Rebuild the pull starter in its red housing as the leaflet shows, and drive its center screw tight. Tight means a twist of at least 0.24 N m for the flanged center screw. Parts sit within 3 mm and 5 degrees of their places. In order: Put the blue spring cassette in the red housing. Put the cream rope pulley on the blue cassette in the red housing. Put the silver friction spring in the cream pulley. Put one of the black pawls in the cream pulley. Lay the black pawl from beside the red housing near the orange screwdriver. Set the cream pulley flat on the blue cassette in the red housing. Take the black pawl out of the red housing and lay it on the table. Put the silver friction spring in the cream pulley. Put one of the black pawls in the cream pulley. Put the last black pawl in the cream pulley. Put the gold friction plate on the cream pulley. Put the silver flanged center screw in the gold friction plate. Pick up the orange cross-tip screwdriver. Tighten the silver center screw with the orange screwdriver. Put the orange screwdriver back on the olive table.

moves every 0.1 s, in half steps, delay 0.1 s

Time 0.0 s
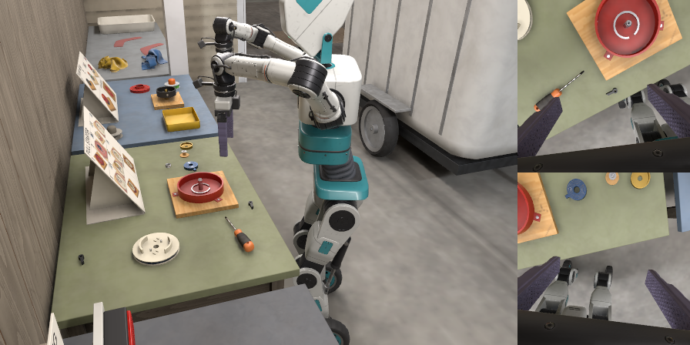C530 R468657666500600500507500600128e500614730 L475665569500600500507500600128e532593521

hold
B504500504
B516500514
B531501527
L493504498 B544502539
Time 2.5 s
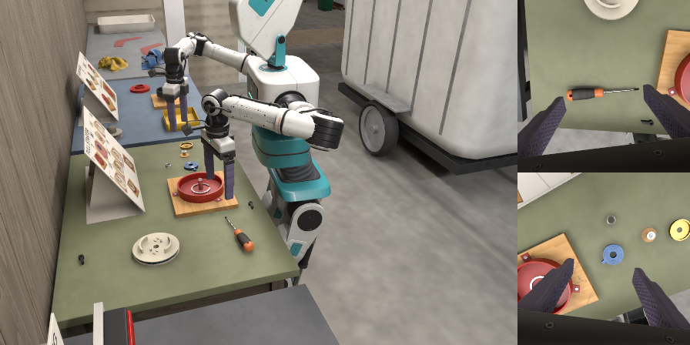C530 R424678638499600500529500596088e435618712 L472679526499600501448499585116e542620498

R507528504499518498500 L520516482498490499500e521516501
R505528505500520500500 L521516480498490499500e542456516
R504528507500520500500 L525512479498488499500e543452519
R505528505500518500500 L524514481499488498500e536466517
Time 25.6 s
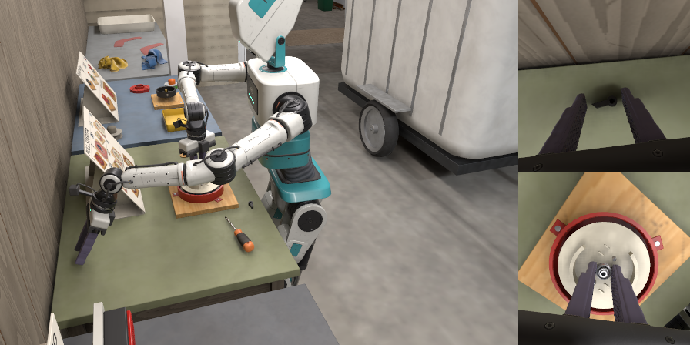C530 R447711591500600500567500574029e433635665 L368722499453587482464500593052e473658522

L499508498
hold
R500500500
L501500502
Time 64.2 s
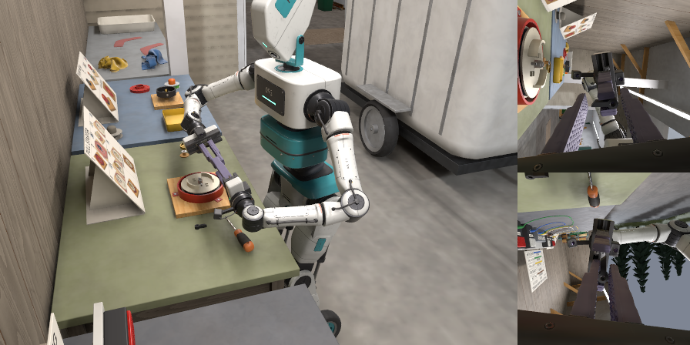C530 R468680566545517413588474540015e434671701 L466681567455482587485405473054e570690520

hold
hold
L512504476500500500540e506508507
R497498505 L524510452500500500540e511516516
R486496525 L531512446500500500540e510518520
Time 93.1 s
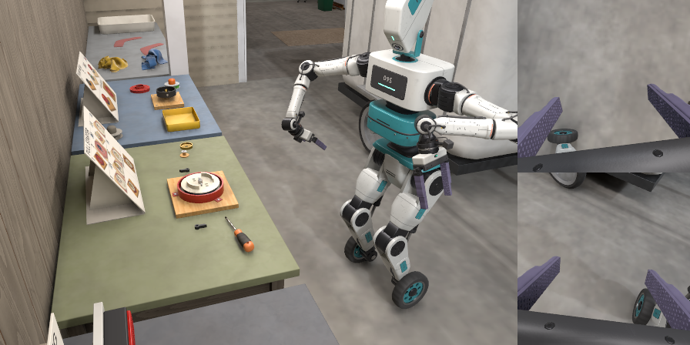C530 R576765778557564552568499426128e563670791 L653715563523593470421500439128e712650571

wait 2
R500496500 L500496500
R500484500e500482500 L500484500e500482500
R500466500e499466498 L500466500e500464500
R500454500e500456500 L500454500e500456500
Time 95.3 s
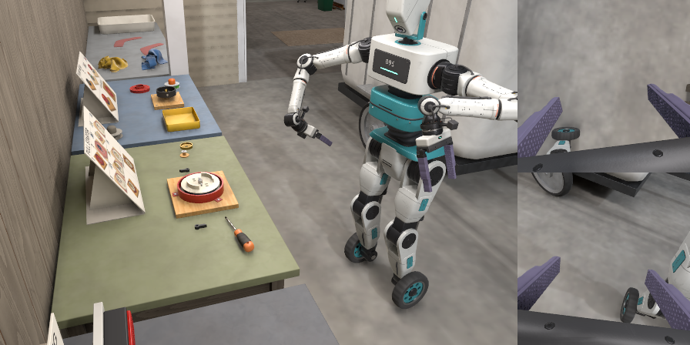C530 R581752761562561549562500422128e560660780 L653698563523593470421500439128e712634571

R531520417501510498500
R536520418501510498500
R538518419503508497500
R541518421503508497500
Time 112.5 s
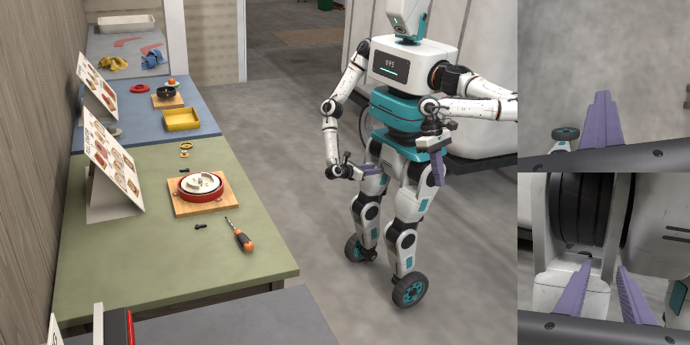C530 R645768716587519546546500411038e586699735 L653699563523593470421500439000e712634571

R509504504
R509502504
R510502506
R508502506
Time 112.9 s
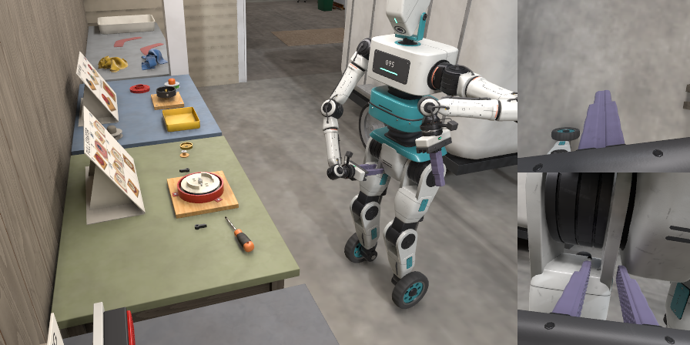C530 R647769716587519546547499411038e587700736 L653699563523593470421500439000e712634571

R510502506
R510502506
R509502504
R505502503
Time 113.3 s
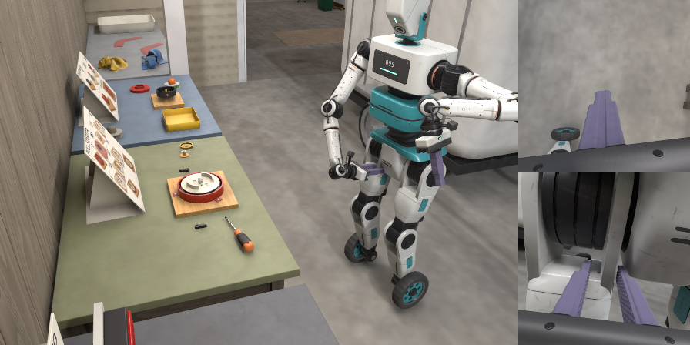C530 R649769718587519546547500411038e587700737 L653699563523593470421500439000e712634571

R502500501
hold
hold
R500500500500500500473
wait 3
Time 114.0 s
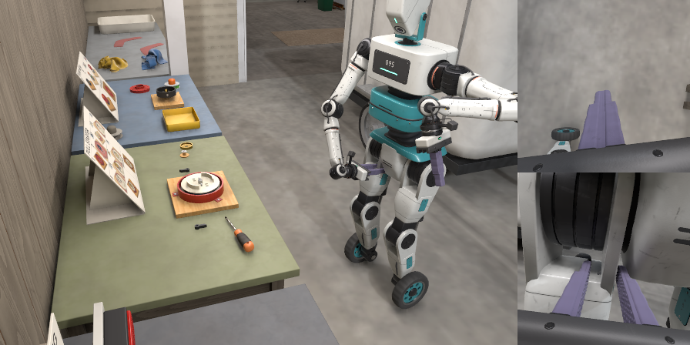C530 R650769718587519546547500411038e587700737 L653699563523593470421500439000e712634571

hold
hold
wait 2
R498500499
R498498499
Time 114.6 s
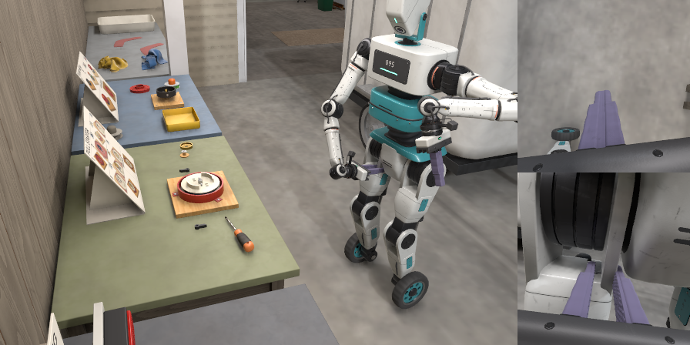C530 R650769718587519546547500411025e587700737 L653699563523593470421500439000e712634571

R497496497
R495498497
R496498499
R498496499
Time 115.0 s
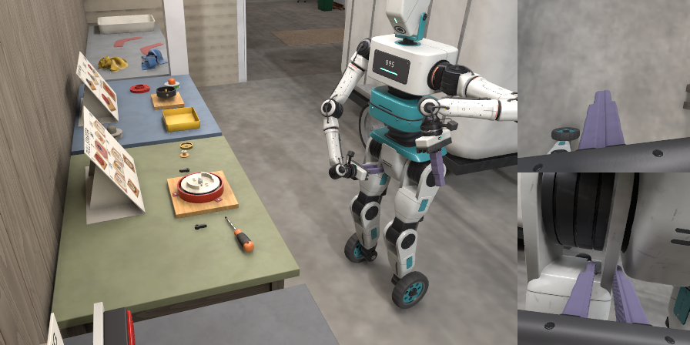C530 R649769718587519546547500411025e587700737 L653699563523593470421500439000e712634571

R495496497
hold
R498498499
hold
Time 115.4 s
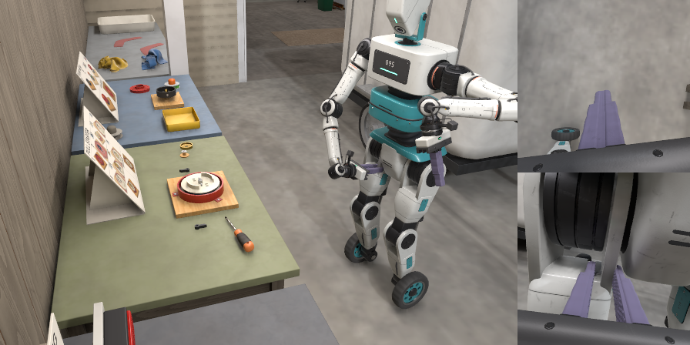C530 R648768717587519546546500411025e586700737 L653699563523593470421500439000e712634571

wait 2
R498500499
R495500497
R493498496
R491498496
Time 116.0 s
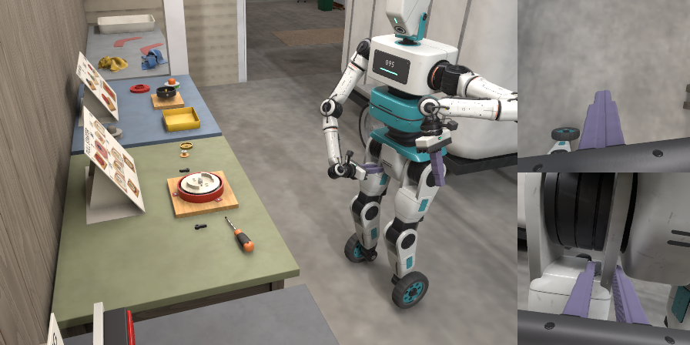C530 R648768717587519546546500411025e586700737 L653699563523593470421500439000e712634571

R490498494
R490498494
R491498496
R491498496
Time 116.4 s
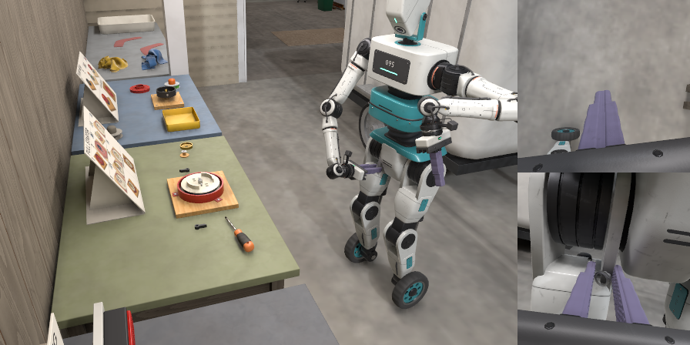C530 R646767716587519546547500411025e586699736 L653699563523593470421500439000e712634571

R490498494
R490498494
R492498494
R493498496
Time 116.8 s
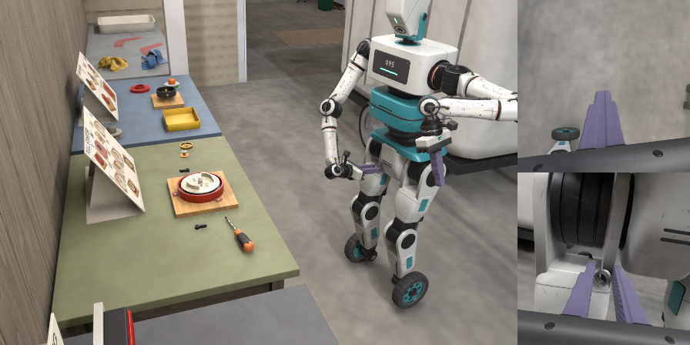C530 R643767715587519546546500411025e585699735 L653699563523593470421500439000e712634571

R491498496
R490498494
R492498494
R493498496
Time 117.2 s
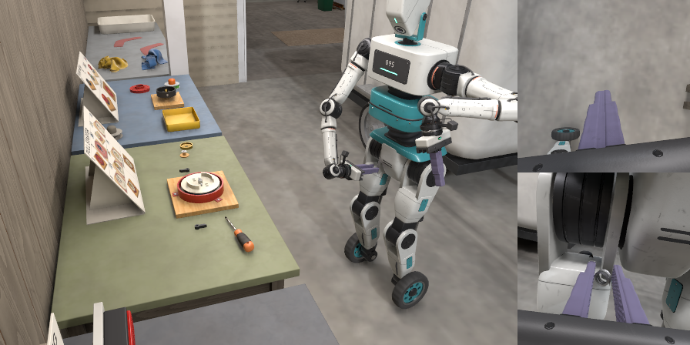C530 R641767714587519546546500411025e585698734 L653699563523593470421500439000e712634571

R491498496
R490498494
R493498496
R496498499
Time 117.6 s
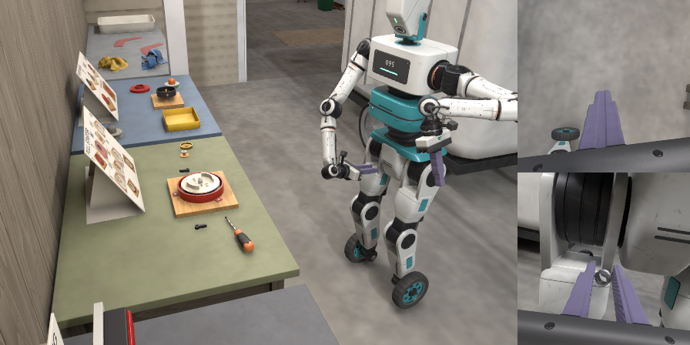C530 R640766713587519546546500411025e585698732 L653699563523593470421500439000e712634571

hold
hold
R466494482
R433486468501502502500
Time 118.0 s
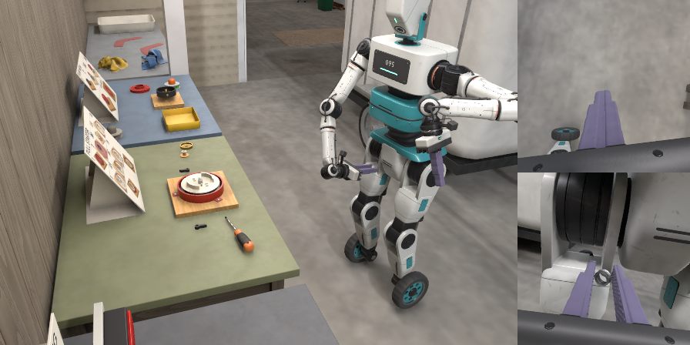C530 R639766713587519546547500411025e585698732 L653699563523593470421500439000e712634571

R428482470498502509500
R433482483494502514500
R441482495489504522500
R447482502487508528500
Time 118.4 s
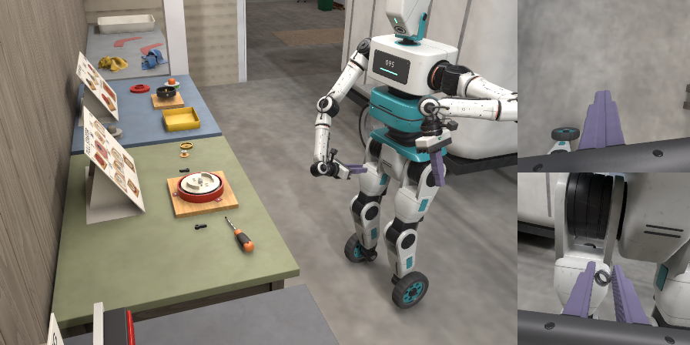C530 R624762707586525544545500411025e579693729 L653699563523593470421500439000e712634571

R450480505486508531500
R450478505486506531500
R454472504485502527500
R457468503483494523500
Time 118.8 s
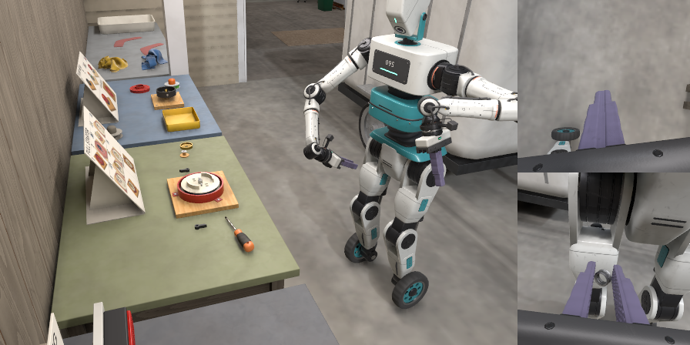C530 R613758708579549536541501409025e565682745 L653699563523593470421500439000e712634571

R459466501483484521500
R460462498482476517500
R462460498481474515500
R464458497484474517500
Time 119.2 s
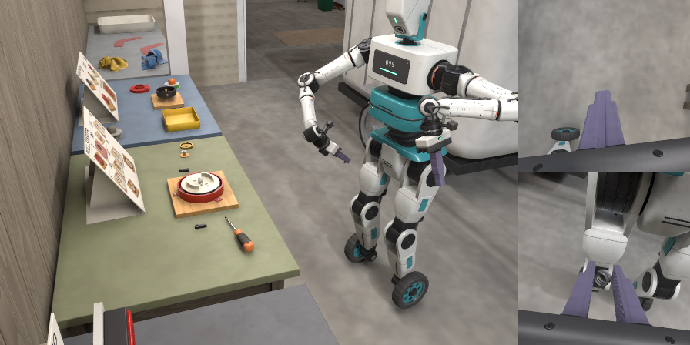C530 R603750708566567535550495414025e558673752 L653699563523593470421500439000e712634571

R465458495484472517500
R465458493483472515500
R463456493483474515500
R463456493482474517500
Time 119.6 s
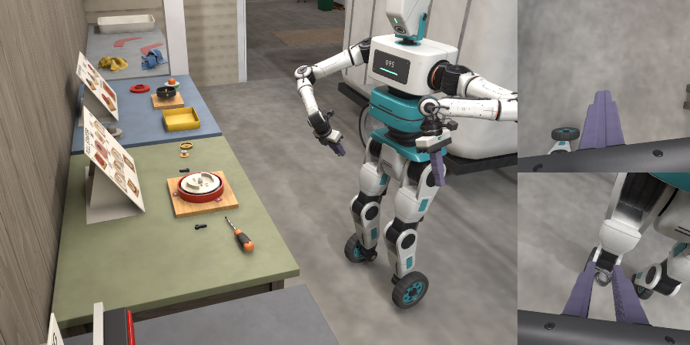C530 R595741706549579537568492427025e554664753 L653699563523593470421500439000e712634571

R463458493482472517500
R465456493483472515500
R465456493483474515500
R464456491482474517500
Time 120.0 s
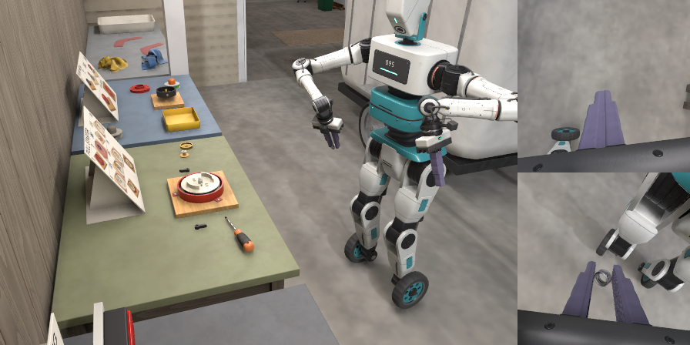C530 R587731705531589533582492444025e551656755 L653699563523593470421500439000e712634571

R466456489482474517500
R467456486483474515500e492460510
R471458485485472512500
R476462488488470509500
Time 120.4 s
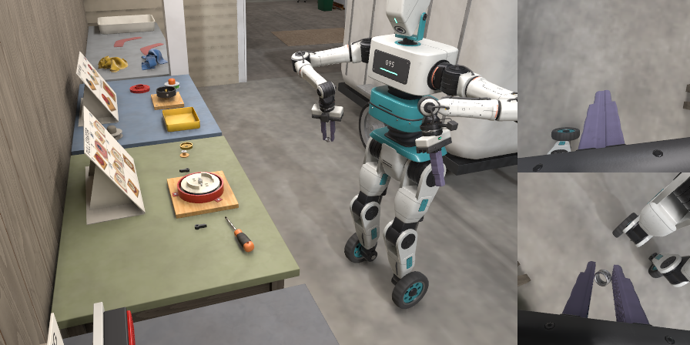C530 R579721702513596524593497462025e550648758 L653699563523593470421500439000e712634571

R482470488491468505500
R487476489494466500500
R489478491493464498500
R489476489493464498500
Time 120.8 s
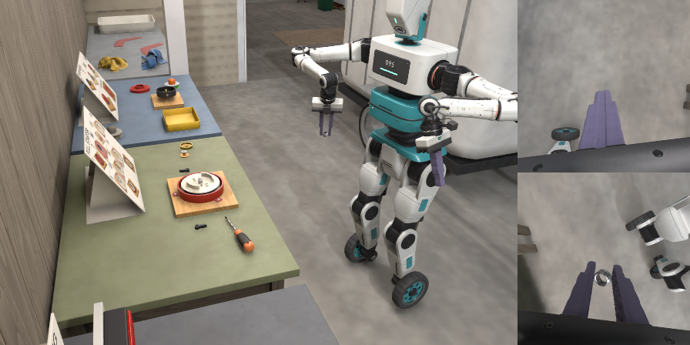C530 R575714700504598518599499487025e549643758 L653699563523593470421500439000e712634571

R491476488495466497500
R491476488495466497500
R491476488493464498500
R492478488495464497500
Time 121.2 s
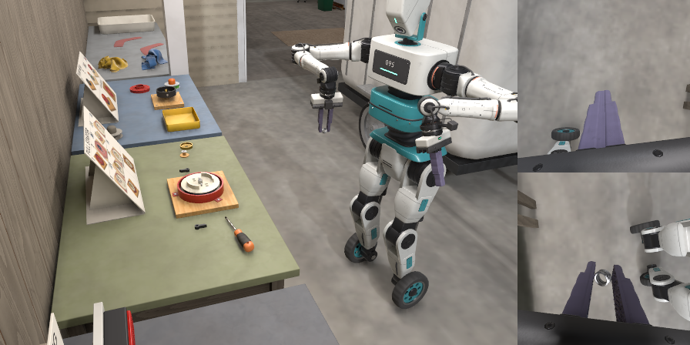C530 R573709697501599514599497514025e549640759 L653699563523593470421500439000e712634571

R492478488495464497500
R492476486493464498500
R492476486494466500500
R492476488496466499500
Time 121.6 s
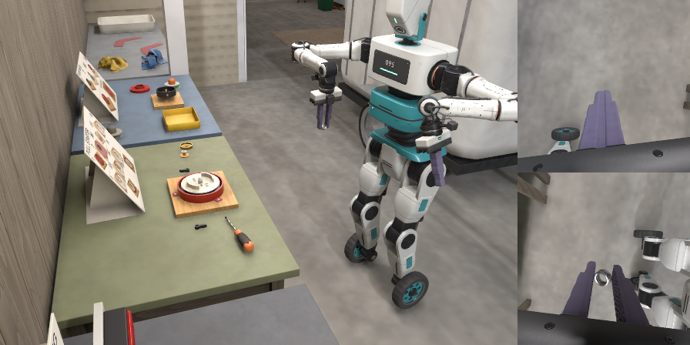C530 R571704694500600510591496541025e549638759 L653699563523593470421500439000e712634571

R492476488495464497500
R492478486495464497500
R492478486493466498500
R492476486493464498500
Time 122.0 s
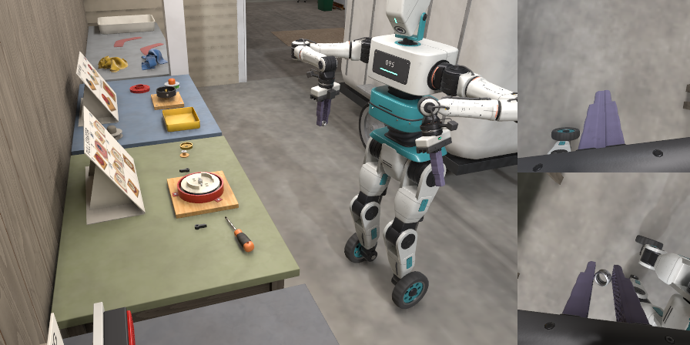C530 R569698691499600505576497565025e549636759 L653699563523593470421500439000e712634571

R492476488493464498500
R495478489496468499500
R496488493498480499500
R499496496
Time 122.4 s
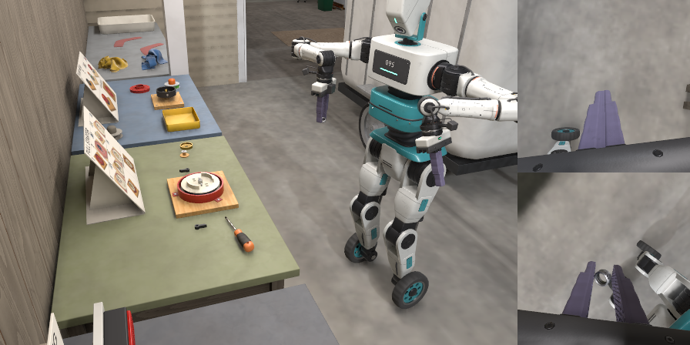C530 R568693688500600501556500583025e549634760 L653699563523593470421500439000e712634571

hold
hold
B502500500
B507500500
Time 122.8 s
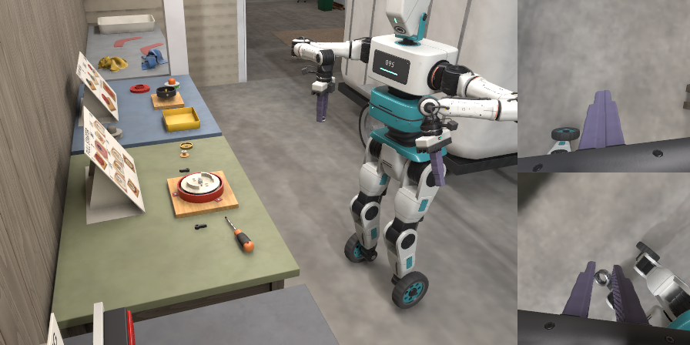C530 R568693688500600500554500584025e549634760 L653699563523593470421500439000e712634571

B515500500
B523500500
B531500500
B538500500
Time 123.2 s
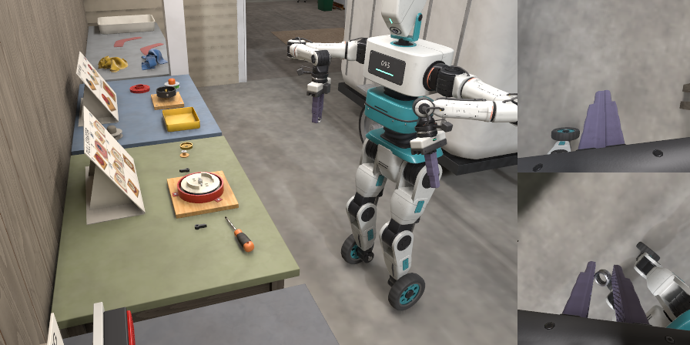C530 R561693684500600500554500584025e543634757 L646699559523593470420500439000e706634568

B545500500
B550500500
B555500500
B560500500
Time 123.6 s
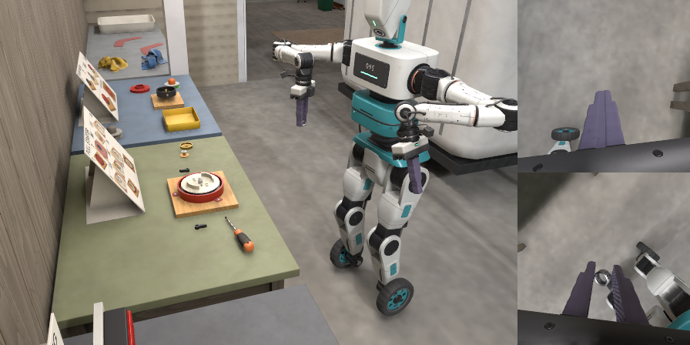C530 R543693675500600500554500584025e526634748 L628699550523593470421500439000e689634559

B564500500
B566500501
B568500501
B569500500
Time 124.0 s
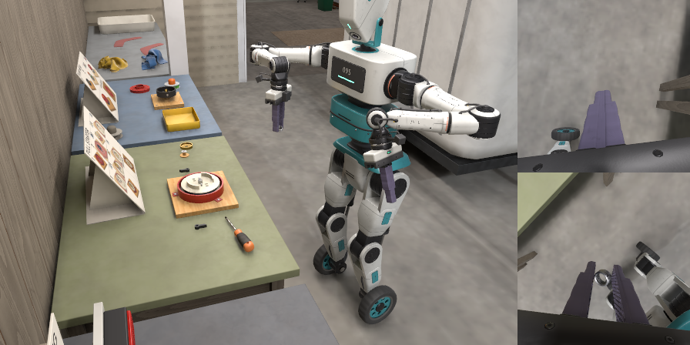C530 R517693661500600500554500584025e501634735 L602699536523593470421500439000e664634546

B569500500
B569500500
B567500500
B564500500
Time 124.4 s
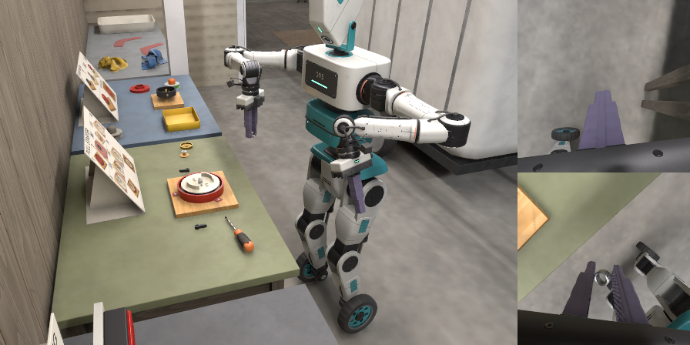C530 R490693647500600500554500584025e474634721 L575699522523593470421500439000e637634532

B561500500
B557500500
B552500500
B546500500
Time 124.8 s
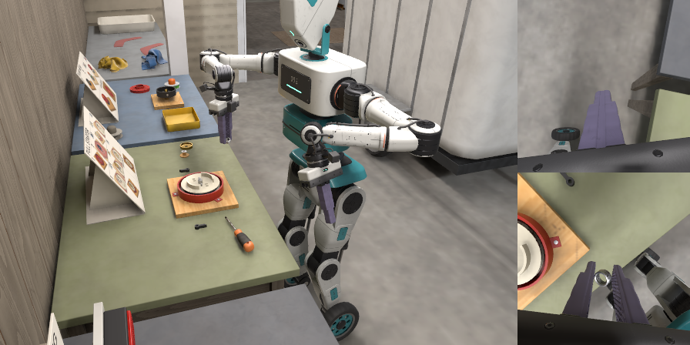C530 R466693635500600500554500584025e450634708 L551699510523593470421500439000e613634519

B540500500
B533500500
B525500500
B518500500
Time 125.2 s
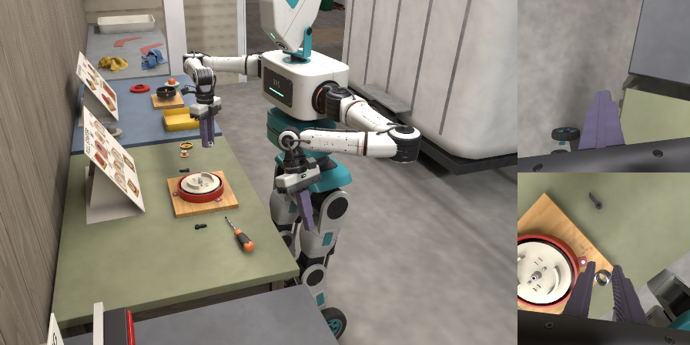C530 R451693627500600500554500584025e434634700 L536699502523593470421500439000e597634511

B510500500
hold
hold
R496532524500508500500
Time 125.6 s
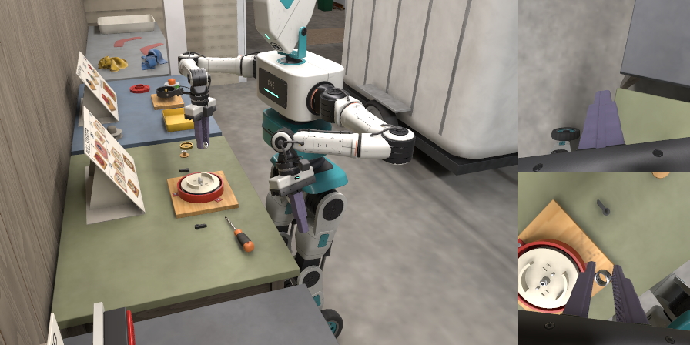C530 R448693625500600500554500584025e429634697 L533699500523593470421500439000e592634508

R487568545500516500500
R487582551498518501500
R490580548498516501500
R494584531500510500500
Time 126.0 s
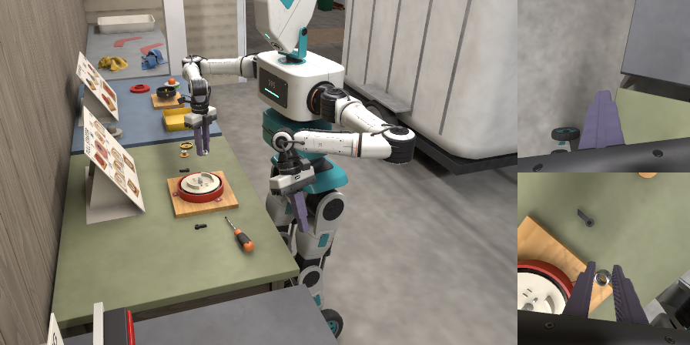C530 R446707634500600500563500578025e431640707 L533699500523593470421500439000e592634509

R495584514
R497564505
R500538500
R500516500
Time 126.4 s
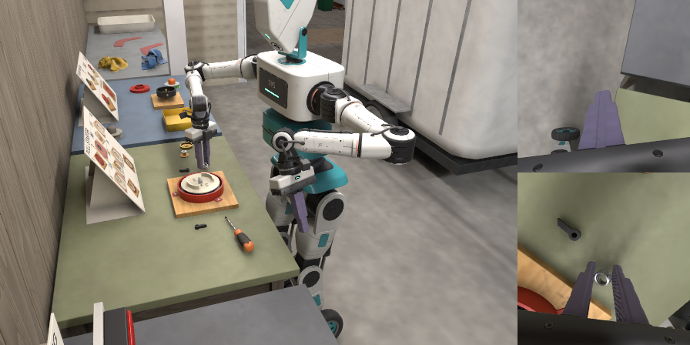C530 R445722637500600500565500576025e434648711 L533699500523593470421500439000e592634509

hold
R500500500
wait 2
R500504500
R500506500
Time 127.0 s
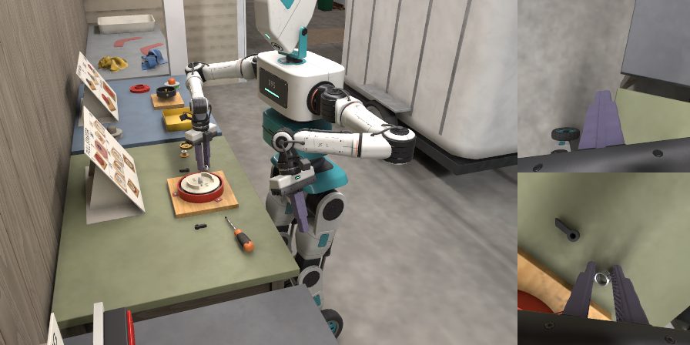C530 R445724637500600500565500576025e434649711 L533699500523593470421500439000e592634509

R500506500
R500506500
hold
R500500500
hold
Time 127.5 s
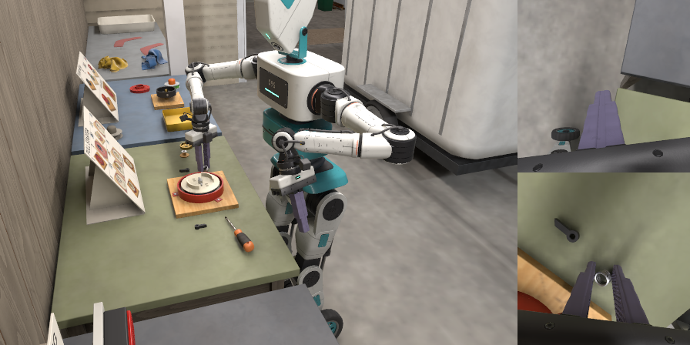C530 R445725637500600500565500576025e434649711 L534699500523593470421500439000e592634509

hold
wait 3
R499500498500500500515
hold
hold
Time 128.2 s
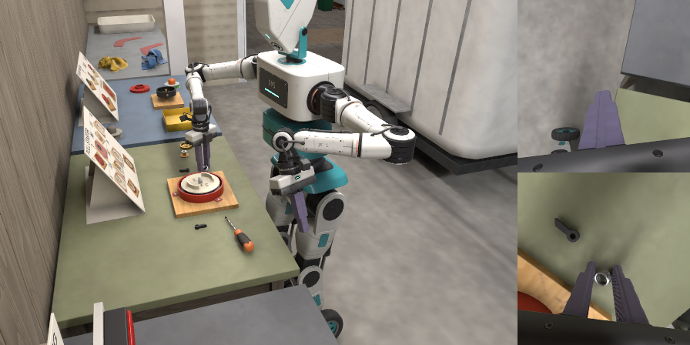C530 R445725637500600500565500576025e434649711 L533699500523593470421500439000e592634509

hold
hold
hold
hold
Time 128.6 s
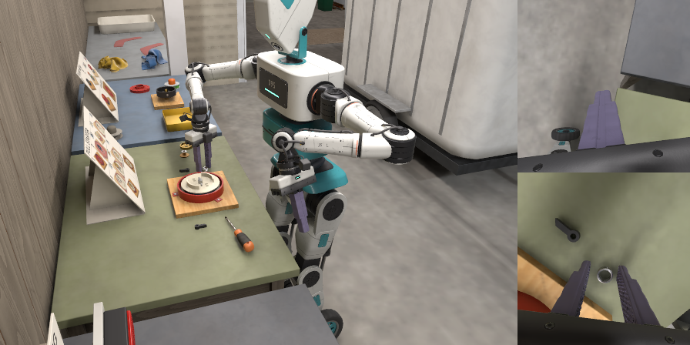C530 R445725637500600500565500576040e434649711 L533699500523593470421500439000e592634509

hold
R504500499
R510500497
R508500498500502500500
hold
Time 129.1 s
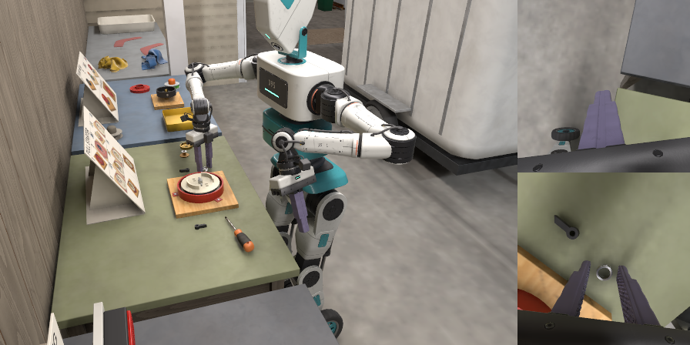C530 R446725637500600500565500576040e434649711 L533699500523593470421500439000e592634509

hold
R500500500500500500472
hold
hold
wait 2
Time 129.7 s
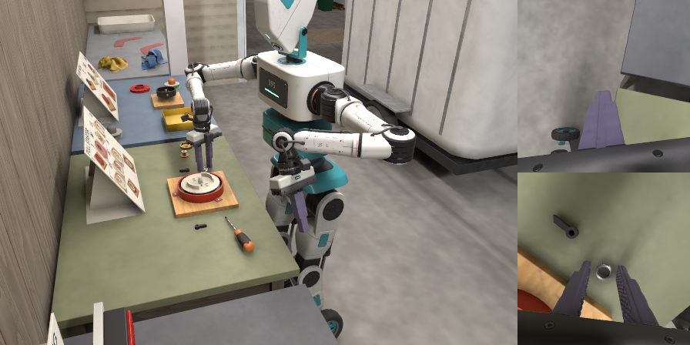C530 R446725637500600500566500575028e434649711 L533699500523593470421500439000e592634509

hold
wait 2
R500482500 L475502513502516501526
R499460498 L443504528505536505500
R499432488 L416506542510554506500
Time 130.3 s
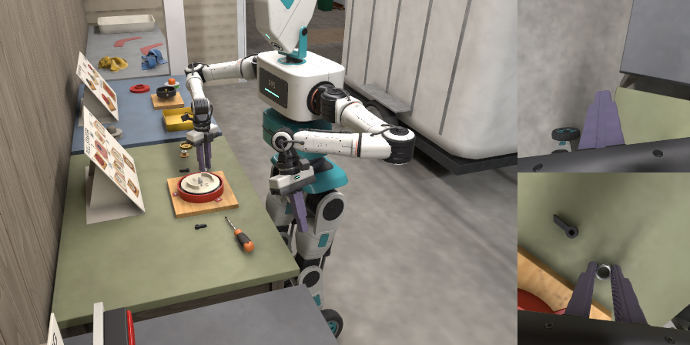C530 R446723637500600500566500575023e434649711 L531699501521593470418500443000e591634508

R501412473 L398508551514566505500
R502416439502502499500 L389510555513570503500
R502432408 L389512557513570503500
R501454390 L391514557515570500500
